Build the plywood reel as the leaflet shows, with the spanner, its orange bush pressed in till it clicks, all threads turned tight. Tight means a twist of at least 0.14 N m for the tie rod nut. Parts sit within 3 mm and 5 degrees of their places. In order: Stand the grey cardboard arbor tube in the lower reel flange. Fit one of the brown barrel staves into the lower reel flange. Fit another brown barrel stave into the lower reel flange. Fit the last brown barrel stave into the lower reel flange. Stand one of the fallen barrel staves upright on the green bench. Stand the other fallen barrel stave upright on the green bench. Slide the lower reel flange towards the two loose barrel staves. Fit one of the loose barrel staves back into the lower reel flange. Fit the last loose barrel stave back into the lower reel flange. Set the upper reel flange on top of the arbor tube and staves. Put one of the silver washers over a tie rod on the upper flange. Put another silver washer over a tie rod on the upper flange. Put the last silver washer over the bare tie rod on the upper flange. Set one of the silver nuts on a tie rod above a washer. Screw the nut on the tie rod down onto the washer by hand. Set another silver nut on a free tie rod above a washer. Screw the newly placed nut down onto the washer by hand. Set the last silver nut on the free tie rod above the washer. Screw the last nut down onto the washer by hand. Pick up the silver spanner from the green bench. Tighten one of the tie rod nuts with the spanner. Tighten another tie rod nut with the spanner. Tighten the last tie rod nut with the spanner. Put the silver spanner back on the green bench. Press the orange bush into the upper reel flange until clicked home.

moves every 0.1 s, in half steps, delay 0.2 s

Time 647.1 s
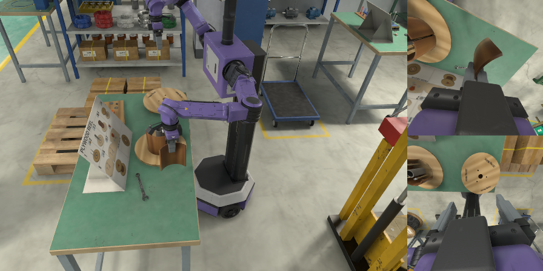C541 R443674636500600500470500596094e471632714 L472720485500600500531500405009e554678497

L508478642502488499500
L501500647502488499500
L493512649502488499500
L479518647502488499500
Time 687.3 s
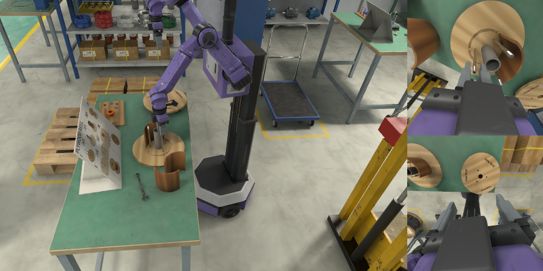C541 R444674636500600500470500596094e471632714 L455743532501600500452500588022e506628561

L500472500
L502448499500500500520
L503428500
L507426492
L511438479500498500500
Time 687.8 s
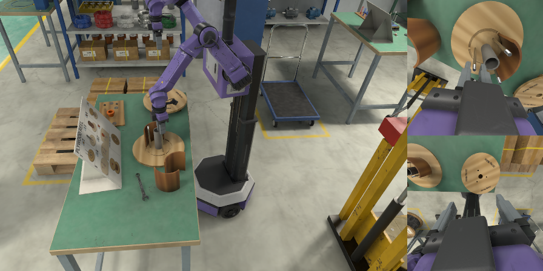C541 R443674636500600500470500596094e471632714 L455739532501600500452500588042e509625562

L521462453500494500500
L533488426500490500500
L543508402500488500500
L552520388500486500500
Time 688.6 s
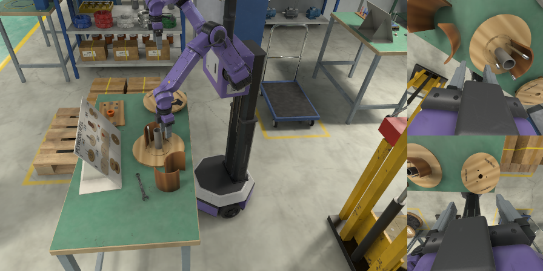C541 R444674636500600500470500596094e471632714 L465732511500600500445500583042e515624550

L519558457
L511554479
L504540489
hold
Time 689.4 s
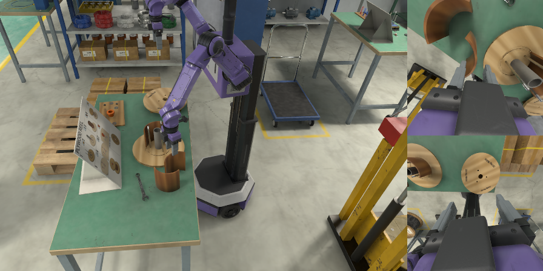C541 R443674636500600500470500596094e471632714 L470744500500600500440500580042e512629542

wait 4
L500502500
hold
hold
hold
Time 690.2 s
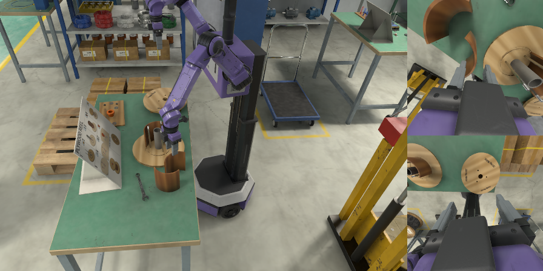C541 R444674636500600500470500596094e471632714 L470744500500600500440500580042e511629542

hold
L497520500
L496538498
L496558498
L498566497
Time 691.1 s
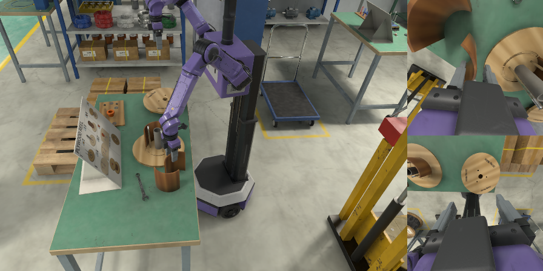C541 R443674636500600500470500596094e471632714 L469757500500600500440500580042e506636538

hold
hold
hold
L500500500500500500493
hold
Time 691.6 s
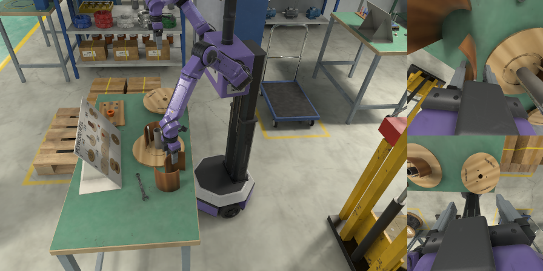C541 R443674636500600500470500596094e471632714 L469758500500600500440500580042e506637537

hold
L500500500500500500493
hold
L500500500500500500493
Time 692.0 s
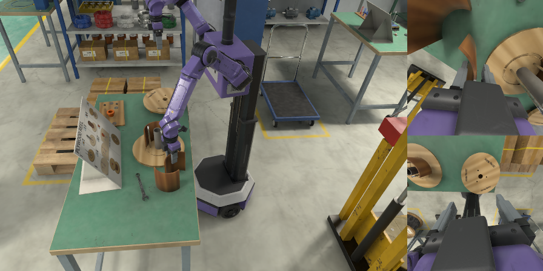C541 R444674636500600500470500596094e471632714 L469758500500600500440500580028e506637537

hold
L500500500500500500493
hold
L500500500500500500495
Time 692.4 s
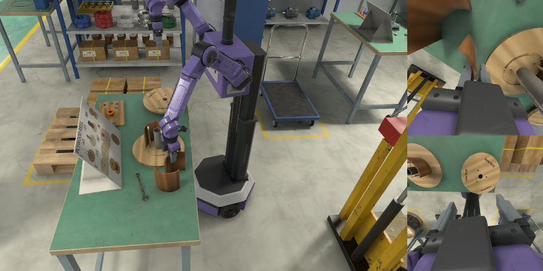C541 R444674636500600500470500596094e471632714 L469758500500600500440500580014e506637537

hold
L500500500500500500497
hold
L501500502500500500497
L501500502500500500497
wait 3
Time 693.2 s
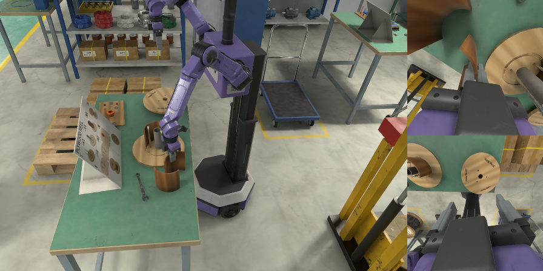C541 R444674636500600500470500596094e471632714 L470758500500600500440500580009e506637537

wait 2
L501478502500506500500
L505456503500514500500
L523442513500534500500
L544442526500556500500
L569456545500580500500
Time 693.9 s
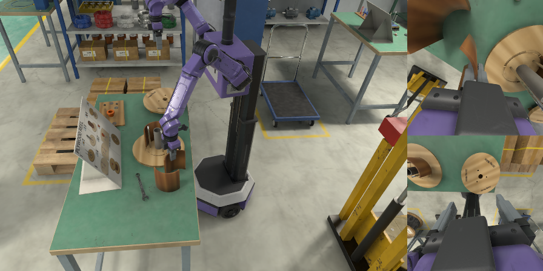C541 R443674636500600500470500596094e471632714 L470754500500600500445500584009e508634538

L583470559500598500500
L573482573500610500500
L549486581500618500500
L514486588502622499500
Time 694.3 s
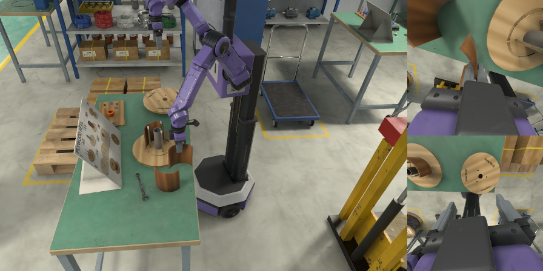C541 R444674636500600500470500596094e471632714 L481748508500600500490500599009e521625540

L484486592502622499500
L457484598500622500500
L443484602500620500500
L435484605500618500500
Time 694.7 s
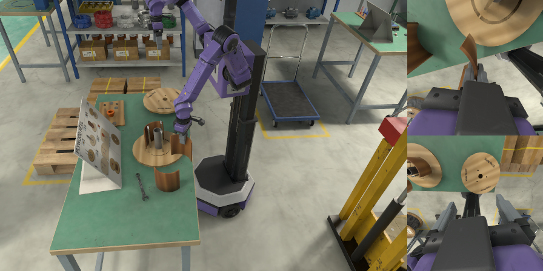C541 R444674636500600500470500596094e471632714 L481746522500600500553500585009e526622540

L434488603500610500500
L443504589500596500500
L452522568500580500500
L465536543502556499500
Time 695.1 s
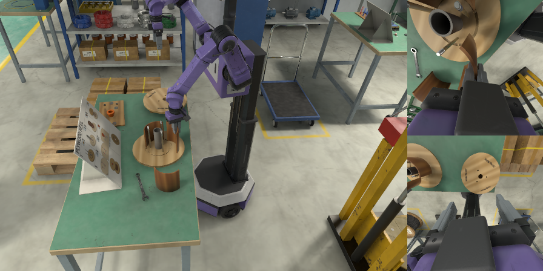C541 R444674636500600500470500596094e471632714 L471744538500600500592500538009e523623541

L473538521503534500500
L483528508501516502500
hold
hold
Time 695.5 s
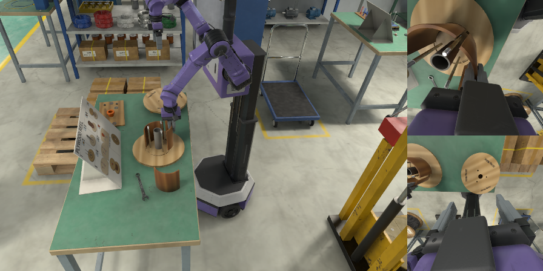C541 R443674636500600500470500596094e471632714 L466749543501600500599499514009e517627539

hold
hold
hold
hold
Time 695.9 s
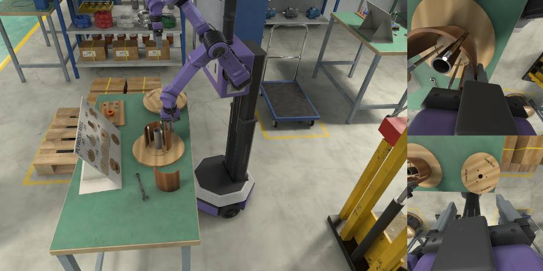C541 R444674636500600500470500596094e471632714 L466750544500600500599500513009e516628539

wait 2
L496508498
L492516496
L492520496
L495520497
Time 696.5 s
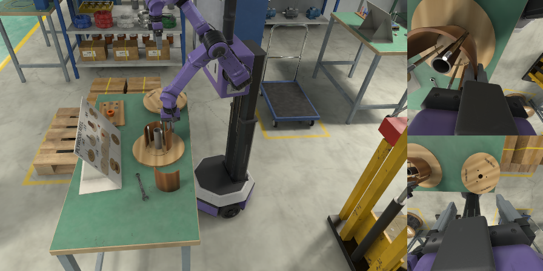C541 R444674636500600500470500596094e471632714 L466750543500600500599500513009e515628539

L497518500
L500516500
L500516500
L500514500
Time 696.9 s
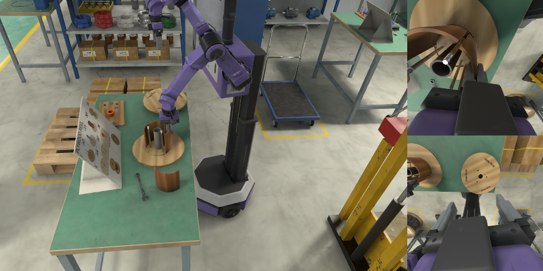C541 R443674636500600500470500596094e471632714 L465754543500600500599500513009e513630539

L500510500
hold
hold
hold
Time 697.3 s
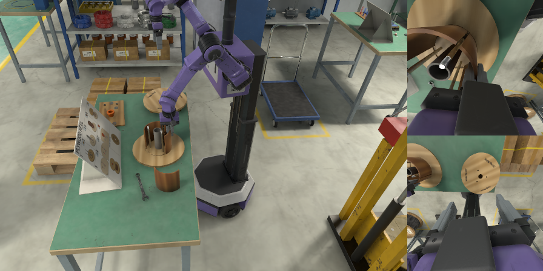C541 R443674636500600500470500596094e471632714 L464756543500600500599500513009e511631539

L500502500500500500519
hold
L500502500
hold
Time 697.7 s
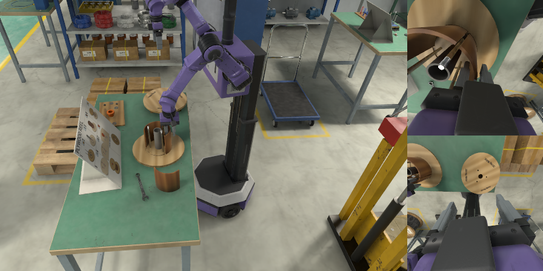C541 R444674636500600500470500596094e471632714 L465756543500600500599500513028e511631539

L500488500
L501466502
L502438499500498500514
L503412498500496500500
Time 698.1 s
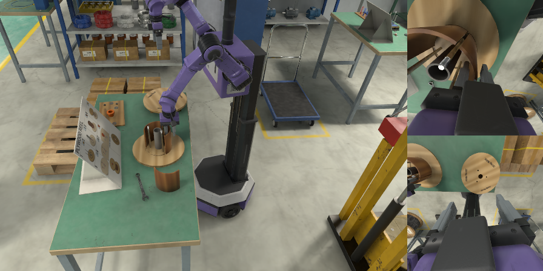C541 R443674636500600500470500596094e471632714 L464755543500600500599500513028e512631539

L513400490500488500500
L525402477500480500500
L546422458502468499500
L568448434502460499500
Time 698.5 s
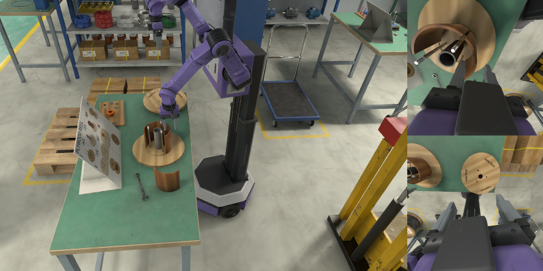C541 R443674636500600500470500596094e471632714 L466740542499600500598501518042e523624539

L579470412502452499500
L575484392500444500500
L555492380499438498500
L527494369499434498500
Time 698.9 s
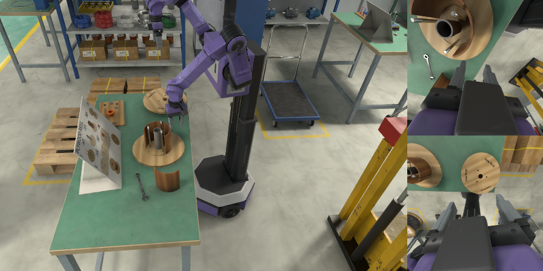C541 R444674636500600500470500596094e471632714 L476733530499600500591501541042e537620538

L496496363499434498500
L474496360499436498500
L460496359499438498500
L455494360499438498500
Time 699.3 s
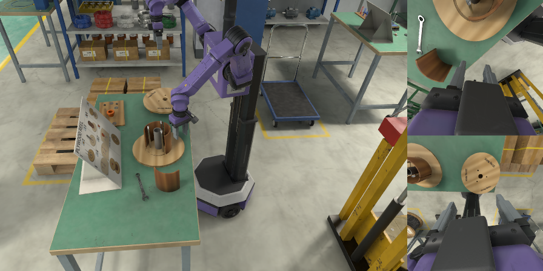C541 R444674636500600500470500596094e471632714 L478732510500600500571500570042e537622534

L452494362500440500500
L452494362498442501500
L453500369498448501500
L456512380497452500500
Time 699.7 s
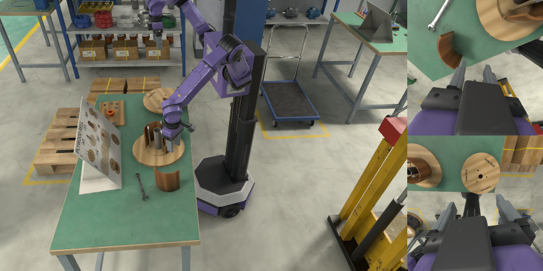C541 R444674636500600500470500596094e471632714 L470731485500600501542499591042e528629527

L463534402498458501500
L474558429498464501500
L484570457498472501500
L491566476
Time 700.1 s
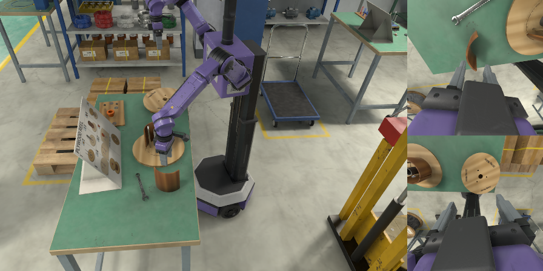C541 R443674636500600500470500596094e471632714 L465735471500600501522499597042e520640521

L497548490
hold
L500512500
hold
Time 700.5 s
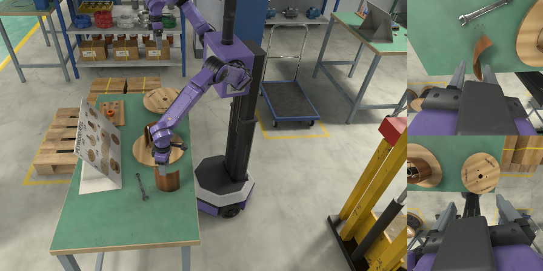C541 R443674636500600500470500596094e471632714 L464744468500600500515500599042e516646518

hold
hold
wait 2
L500518500500496500500
L502536499500492500500
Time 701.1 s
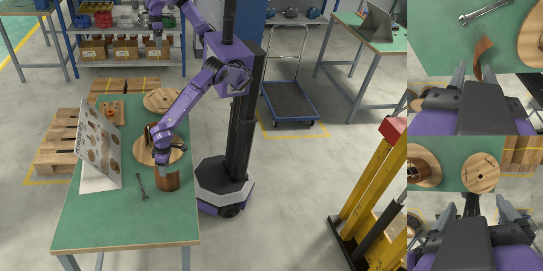C541 R443674636500600500470500596094e471632714 L464745468500600500515500599042e516646518

L502556499
L502564499
L500560497
L502548499
